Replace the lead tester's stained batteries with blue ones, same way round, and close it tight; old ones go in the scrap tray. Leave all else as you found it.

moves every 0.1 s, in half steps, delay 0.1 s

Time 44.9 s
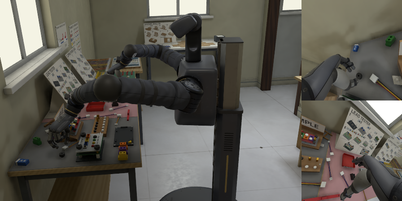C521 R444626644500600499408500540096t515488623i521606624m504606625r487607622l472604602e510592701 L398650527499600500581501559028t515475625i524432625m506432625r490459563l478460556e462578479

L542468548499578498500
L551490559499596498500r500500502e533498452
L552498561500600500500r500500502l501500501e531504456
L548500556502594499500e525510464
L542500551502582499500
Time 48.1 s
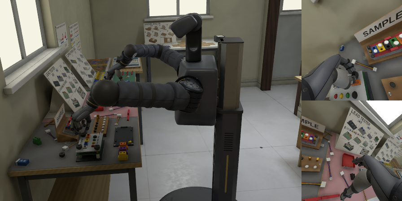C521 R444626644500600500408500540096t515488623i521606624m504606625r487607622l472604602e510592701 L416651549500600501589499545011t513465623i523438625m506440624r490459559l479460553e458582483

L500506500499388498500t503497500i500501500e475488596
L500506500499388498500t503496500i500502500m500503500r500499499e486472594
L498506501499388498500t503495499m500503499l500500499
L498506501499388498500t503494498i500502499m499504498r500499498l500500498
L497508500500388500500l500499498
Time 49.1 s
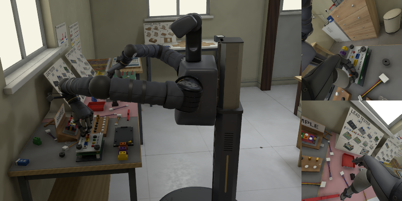C521 R444626644500600499408500540096t515488623i521606624m504606625r487607622l472604602e510592701 L416651549499600499416500555008t512463622i523441624m506439624r489457556l478458551e450588511

L499506496500388500500e507508440
L499506496500388500500
L499506496502388499500
L499506496503388500500
L500506497501388502500e541484399
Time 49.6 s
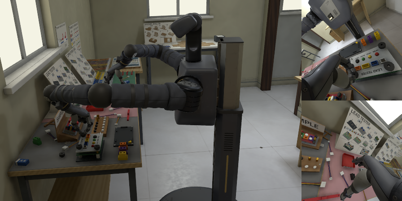C521 R444626644500600499408500540096t515488623i521606624m504606625r487607622l472604602e510592701 L416651549500600499406499465008t512463622i523441624m506439624r489457556l478458551e452590494

L500506497500388500500
L499506498502388499500
L500508497503388500500
L502506499503414500500t503496499i499500500m500503499l500500501e541460456
L502506499503460500500t502503501i500496501m501499500r500501504
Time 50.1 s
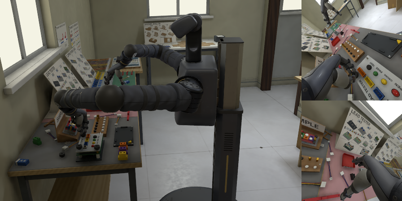C521 R444626644500600499408500540096t515488623i521606624m504606625r487607622l472604602e510592701 L416651549500600499494499400008t513463622i524441624m506439624r489457556l478458551e465584471

Lt502510502i500492502m501495501r501502508l501501504
Lt502512502i501491501m501493500r500501506l501502505
L502506499499526498500t503513503i500494501m500494501
L500506497499570498500t503514502i500498500m500497500r500500502
L497500500500600500500t501506501r500500502l500500502
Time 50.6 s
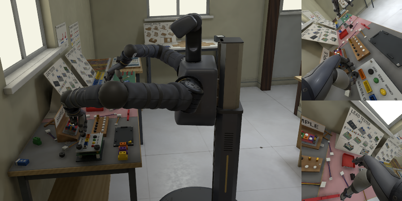C521 R444626644500600499408500540096t515488623i521606624m504606625r487607622l472604602e510592701 L417651549500600499504499400025t514472624i524432625m507433625r490459563l478460556e466582470

L498496501500610500500t499500500
L500496503500612500500t499497500r500501501
L501498502500612500500r500501501l501500501
L501500502500610500500e463508600
L501500502499610498500l501500501
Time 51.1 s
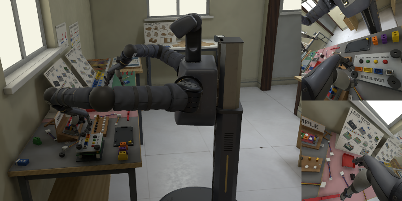C521 R444626644500600499408500540096t515488623i521606624m504606625r487607622l472604602e510592701 L416651549499600500418499443029t515475625i524432625m507432625r490460565l478460558e454590490

L501500502497612500500
L500500503498612501500l500501501e490484576
L498498501498610501500e498466561
L499498498497610500500
L502498499497612500500
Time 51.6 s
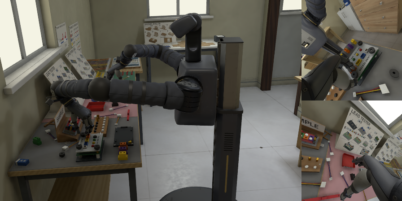C521 R444626644500600499408500540096t515488623i521606624m504606625r487607622l472604602e510592701 L416651549500600501405499532028t515475625i524432625m507432625r490460566l479461559e450587510

L500498500498612501500
L500498500498610501500
L500500500498610501500
L500500500500610500500
L500500500500608500500
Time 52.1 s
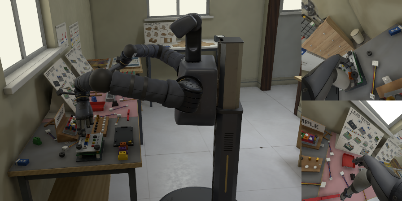C521 R444626644500600499408500540096t515488623i521606624m504606625r487607622l472604602e510592701 L416651549500600500491500600028t515475625i524432625m507432625r490460566l478461560e452579509

L500500500500608500500
L500498500500610500500
L502498499500610500500e532480419
L502500499500608500500
L500500500500608500500
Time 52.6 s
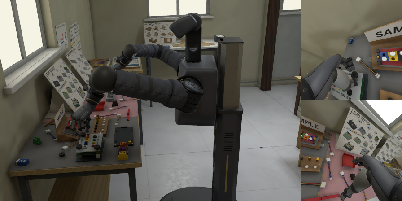C521 R444626644500600499408500540096t515488623i521606624m504606625r487607622l472604602e510592701 L416651549500600500582500557028t515475625i524432625m507432625r490460566l478461560e458573491

L499502498500608500500
L500502497502602499500t500494500i500505500m500505500
L500502497503592500500e539510440
L499504498503582500500t500494500i500505500m500505500
L497502500503550500500t500499500i500501500m499500500
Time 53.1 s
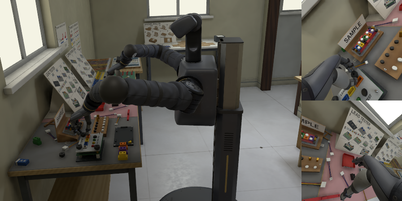C521 R444626643500600499408500540096t515488623i521606624m504606625r487607622l472604602e510592701 L417651549500600499593500464021t515471625i524435626m507435625r490460566l478461560e469576469

Lt500495498i500502499m500501499r500500499l500500499
L499500498500500500500t501490497i499504499m500503499r500500497l501500497
Lt500492498i499503499m500502499
Li499504499m500503499r500500497l501499497
Lt500493498r500500497l501499497
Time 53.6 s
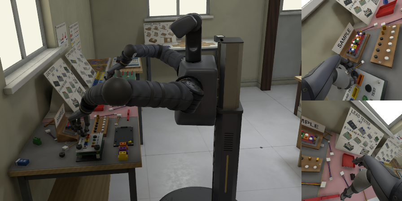C521 R444626644500600499408500540096t515488623i521606624m504606625r487607622l472604602e510592701 L416651549499600500583500444018t515469624i523436625m506437625r490460563l479461557e471577466

L497502500500498500500
L500502500499470498500r500500497l500500498e488524505
L500500500500432500500t500491497l500500498e476538515
L499502498500408500500t501490497i500505499m500503499r500499497
L497502500500396500500t501489497m500504499l500499498
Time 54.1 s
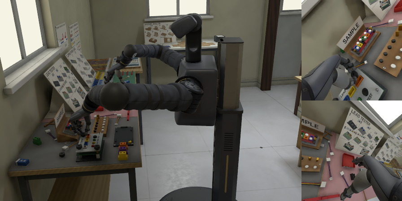C521 R444626644500600499408500540096t515488623i521606624m504606625r487607622l472604602e510593701 L417651549500600500597500475017t514469624i524436625m506437625r490460559l479460553e468581468

L497500500500392500500r500499498
L499500498498390501500r500499499
R499500498 L499502498498388501500t502489497i498505498m500504499r500499499l500499499e459490598
L499502498500388500500t502493499i499503499m500501500r499498500l500499500
L499502498499390498500e474500588
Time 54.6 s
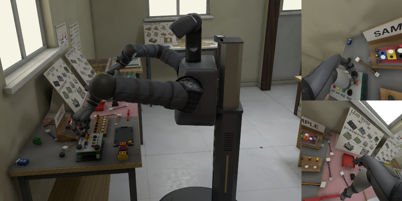C521 R444626644500600499408500540096t515488623i521606624m504606625r487607622l472604602e510592701 L416651549499600501571500570016t514469624i524438625m506438625r490458557l478459551e456580489

R500500500 L499504498499390498500r500500502l501501502e481502580
L499502498499390498500
L499502498500388497500t504491498i499502500r500501502
L499504498502388499500l500500501
L499504498500390500500t504492498
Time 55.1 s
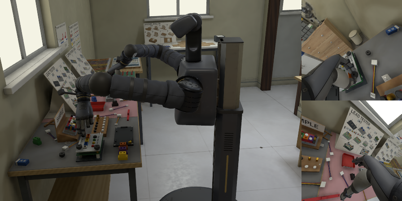C521 R444626644500600499408500540096t515488623i521606624m504606625r487607622l472604602e510592701 L416651549500600500475500597016t513469624i524438625m506438625r490458559l479459553e451583508

L499504498500390500500
L499504498502390499500
L500504497503388500500
L500504497503388500500e501512460
L500504497503388500500
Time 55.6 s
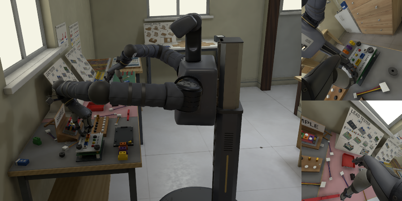C521 R444626644500600499408500540096t515488623i521606624m504606625r487607622l472604602e510592701 L416651549499600499404500528016t514469624i523438625m506438625r490458559l478459554e449592509

L499504498503388500500
L499504498503390500500
L500504497503390500500
L500504497503388500500
L499504498503386500500
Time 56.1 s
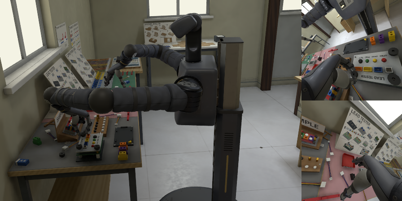C521 R444626644500600499408500540096t515488623i521606624m504606625r487607622l472604602e510592701 L416651549500600499427499431016t514469624i523438625m506438625r490458559l478459554e454592489

L499504498503388500500e553478410
L500504497503392503500
L502504499503410503500t503496499i500502499
L500504500503452500500t501500500i500501500m500501500
Lt500502500i500499500m500499500
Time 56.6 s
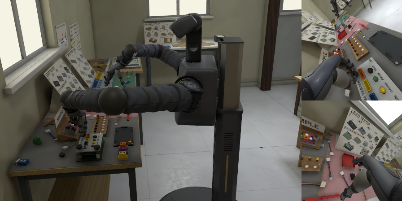C521 R444626644500600499408500540096t515488623i521606624m504606625r487607622l472604602e510592701 L416651549500600499506499400016t514468624i524437626m506438625r490458559l478459554e467585468

L500504500501500502500t500503500i500497500m500497500
L500502500501518502500t500504500i500496500m500496500
L500500500500558500500t501504500i500496500m500495500r500500501l500500501
L497498500500592500500m500497500r500501503l500500502
L498496501500606500500r500501505
